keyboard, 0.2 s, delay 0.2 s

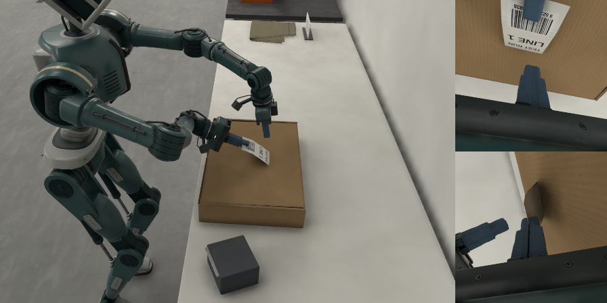R 67 873 1170, 93 37 -7, -37 93 1, 0. L 139 836 1180, 17 99 -1, 7 0 100, 0. Base. Camera 1811, 1 61 79, 100 -1 0

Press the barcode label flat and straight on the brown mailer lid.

R> a2 f2 j1 L> a1 f4 s2
